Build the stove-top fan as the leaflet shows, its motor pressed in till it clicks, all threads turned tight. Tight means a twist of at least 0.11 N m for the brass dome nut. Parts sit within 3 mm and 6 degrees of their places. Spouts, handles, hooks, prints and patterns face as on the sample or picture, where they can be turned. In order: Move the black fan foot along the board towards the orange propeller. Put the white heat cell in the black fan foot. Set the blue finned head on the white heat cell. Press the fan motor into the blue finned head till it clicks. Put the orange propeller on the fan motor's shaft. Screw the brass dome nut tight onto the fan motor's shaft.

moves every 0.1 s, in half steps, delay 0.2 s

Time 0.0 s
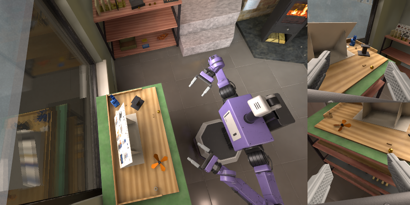C566 R544760378439550438426494567094e596797463 L530757281422507562562500578094e638778200

hold
R500496500 L500496500
R500486500e500488500 L500488500e500488500
R500472500e500472500 L500472500e500472500
R500456500e500456500 L500456500e500456500
R500444500e497444499 L500442500e500444500
R500432500e496434500 L500432500e498438501
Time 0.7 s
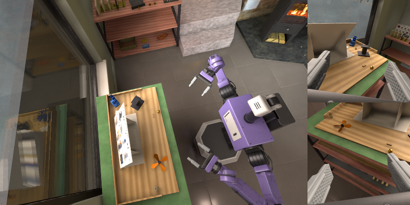C566 R544758378439550438426494567094e596796463 L530755281422507562562500578094e638777200

R500434500e496436500 L500434500e498438501
R500438500e498438501 L500438500e500440500
R500442500e500442500 L500442500e500442500
R500442500e500442500 L500442500e500442500
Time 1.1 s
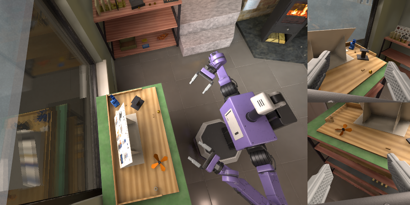C566 R544749378439550438426494567094e595787462 L530745281422507562562500578094e638768200

R500440500e500442500 L500440500e500442500
R500440500e500442500 L500440500e500444500
R500444500e500446500 L500444500e500446500
R500450500e500450500 L502450499e502448499
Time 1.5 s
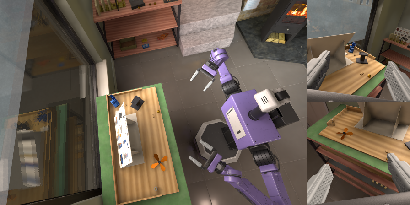C566 R544740378439550438426494567094e595777462 L530736281422507562562500578094e638759200

R500446500e500446500 L500446500e502444499
R500444500e502444499 L500444500e502444499
R502442499e500442500 L500442500e500444500
R502446499e500446500 L500446500e500446500
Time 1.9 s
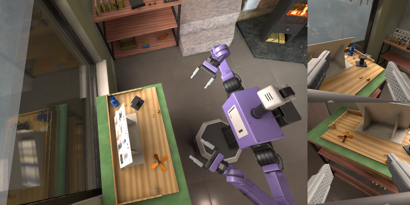C566 R544731378439550438426494567094e595769462 L530728281422507562562500578094e638750200

R500452500e503450501 L500452500e502450499
R500462500e507460501 L500462500e502454499
R500474500e507474501 L500474500e502468499
hold
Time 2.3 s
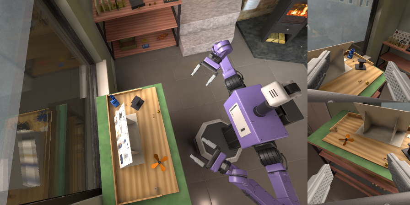C566 R544723378439550438426494567094e595760462 L530719281422507562562500578094e638742200

hold
R500498500 L500498500
hold
hold
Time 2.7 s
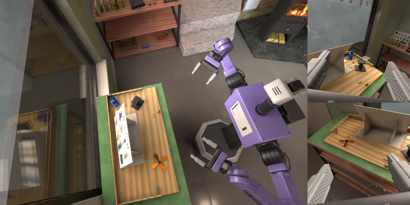C566 R544720378439550438426494567094e596757463 L530716281422507562562500578094e638738200

hold
B500500496
B500500489
B500500478
B500500468
R499500503 L499500503 B500500458
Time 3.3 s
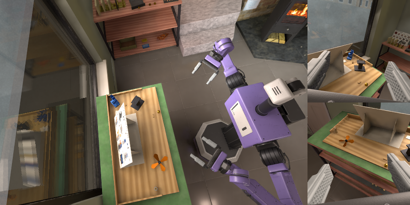C566 R544720379439550439427494568094e597757463 L530716282423507563563500578094e636738200

B500500449
R501500502 L499500503 B500500441
R501500502 B500500434
B500500429
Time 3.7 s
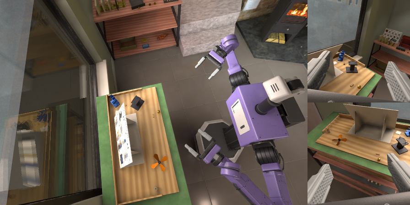C566 R550720389432550446435494576094e612757467 L524716294430507571571500570094e621738201

L501498502 B500500423
L501498502 B500500419
R501498502 B500500415
B500500414
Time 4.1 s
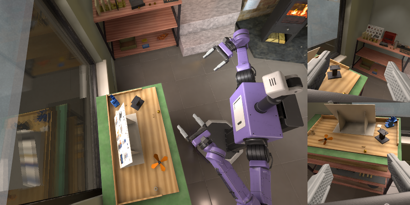C566 R562720406423550460451494587094e638757470 L518716318445507583584500555094e595737207

B500500413
R502500499 B500500414
R502500499 B500500415
B500500419
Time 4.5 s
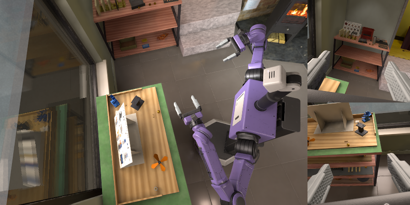C566 R582720423416550480473494596094e671757466 L518716348467507594594500533094e566737221

B500500423
B500500429
B500500434
B500500442
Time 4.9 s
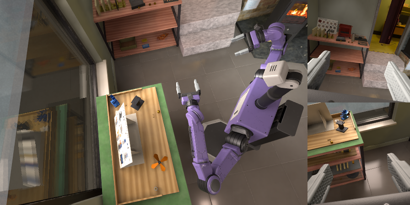C566 R604720434413550500496494600094e700757455 L524716376490507599599500510094e541737242

B500500450
R497500499 L499500498 B500500460
B500500469
B500500479
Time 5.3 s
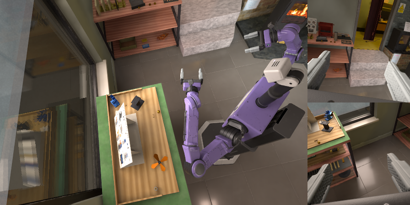C566 R621720438414550515514494599094e720757443 L533716395507507600600500493094e527737259

L498500497 B500500489
R497500499 B503500497
B509500500
B519500500
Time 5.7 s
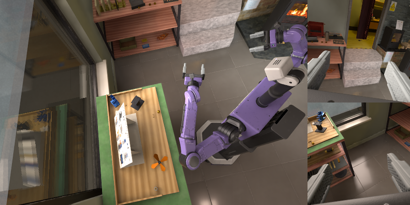C566 R628720439416550521520494598094e727757437 L537716401514507599599500486094e522737267

B530500500
B540500500
B548500500
B555500500
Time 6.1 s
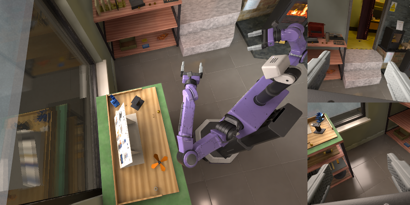C566 R624719443416549521520493598094e722757442 L533716405514507599599501486094e517738272

B562500500
B567500500
B571500500
B573500500
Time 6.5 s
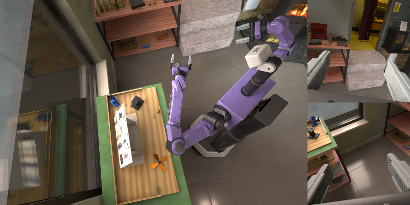C566 R611720457416550521520494598094e707757458 L520716419514507599599500486094e502738288

B574500500
B573500500
B570500500
B567500500
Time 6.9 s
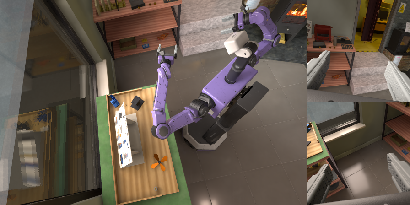C566 R588720481416550521520494598094e687757479 L497716443514507599599500486094e482738309

B562500500
B556500499
B548500499
B540500500
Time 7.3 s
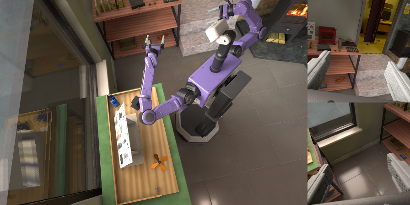C566 R569720501416550521520494598094e668757499 L478716464514507599599500486094e463738329

B530500500
B520500500
B510500500
B503500502
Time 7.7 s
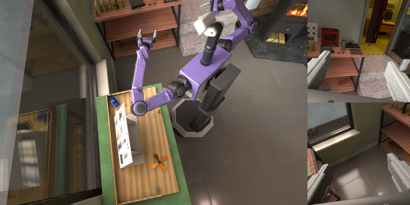C566 R557720514416550521520494598094e656757511 L466717476514507599599500486094e451738342

B500500508
R502498496 B500500515
B500500524
L496502500 B500500531
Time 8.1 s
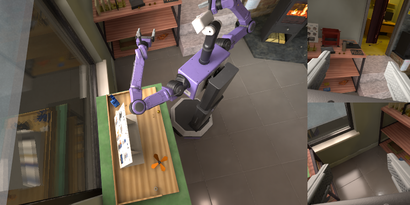C566 R555720515416550520520494598094e654757514 L464716477513507599599500487094e450738343

B500500538
B500500544
B500500551
R499500498 L499500498 B500500557
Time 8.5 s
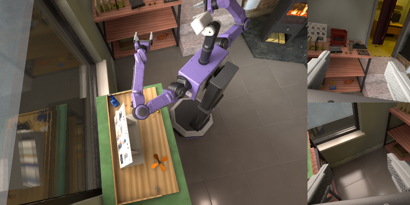C566 R548720514414550515513494599094e645757521 L460716470506507600600500494094e456738334

R497500499 B500500562
B500500567
B500500573
B500500577
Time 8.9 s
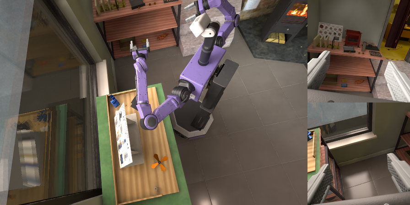C566 R533720510413550502498494600094e627757532 L452716453492507599600500508094e469738317

L501500497 B500500580
B500500583
B500500586
R499500498 B500500588
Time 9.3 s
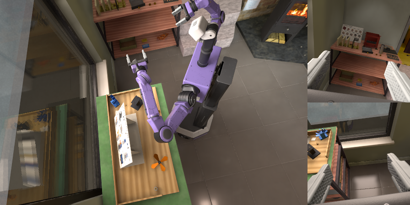C566 R510720499415550481475494597094e600757542 L446716425468507595595500532094e492738299

B500500590
B500500591
B500500590
B500500589
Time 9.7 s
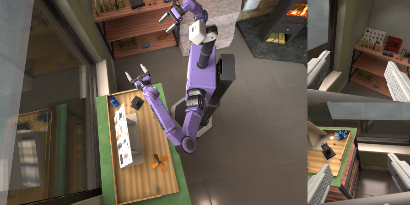C566 R490720483423550461452494587094e567757546 L446716395446507584584500554094e522738284

B500500588
B500500587
B500500584
B500500580
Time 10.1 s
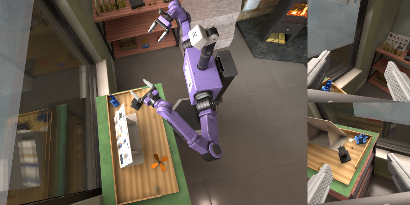C566 R474720461435550443431494572094e533757542 L454716365427507568568500573094e556738276

B500500576
B500500572
B500500568
B500500562
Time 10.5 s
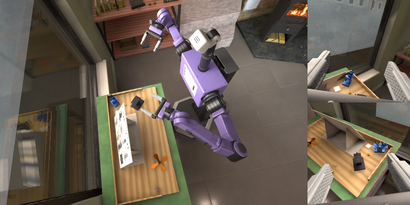C566 R465720439450550429417494555094e504757531 L467716340413507549549500587094e587738278

B500500556
R499500503 B500500550
L498498501 B500500544
B500500537
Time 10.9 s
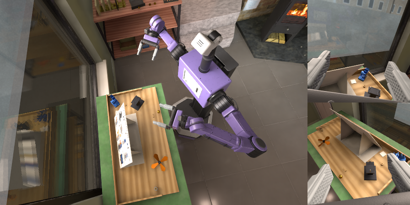C566 R462720420463550421408494539094e483757517 L482716324406507533533500594094e610738283

B500500530
L499500503 B500500522
R501500502 B500500515
L498500504 B500500507
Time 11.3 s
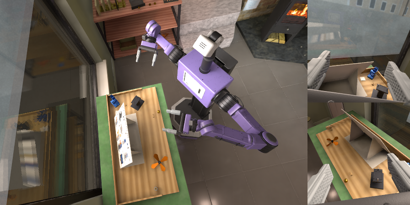C566 R462720409472550418404494528094e472757508 L492716315403507522522500598094e624738289

hold
R499500503
hold
hold
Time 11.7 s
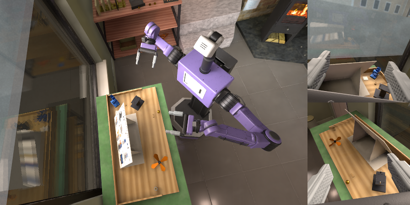C566 R462720406475550417404494526094e469757505 L495716313402507519519500598094e627738291

hold
R482522489506498499500 L485518518497502495500
R459546477515496498500 L467538539496506489500
R430578462525494495500 L443564567493510483500
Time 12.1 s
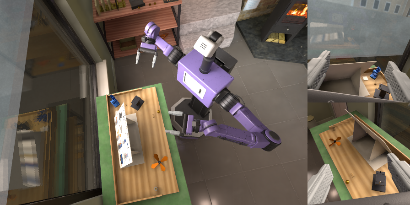C566 R462720406474550417404494526094e469757505 L494716313402507519519500598094e627738291

R409602448531492494500 L427584585492512477500
R396618442535490494500 L416598598491514475500
R392626439537490493460 L414604604490514474500
R393628441537490493460 L413606607490514474500
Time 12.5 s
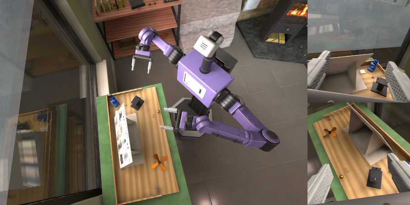C566 R452731400479560423403493522094e468756504 L486726323404516524524502597094e621730290

R393628441536492495460 L416608607490514474500
R393630441536492495488 L416608607490514474500
R393630441536492495500 L415608606490514474500
R393630441538490494500 L415608606490514474500
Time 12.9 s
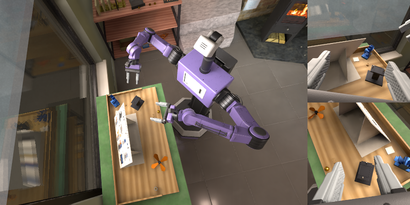C566 R435750391485575435401493515049e463750499 L473742339410531529532503595094e602716291

R394630443538490494500 L414608604490514474500
R394630443536490495500 L416608603490514474500
R397630444536492495500 L416608603491514475500
R399632444536492495500e446486368 L418610602491514475500
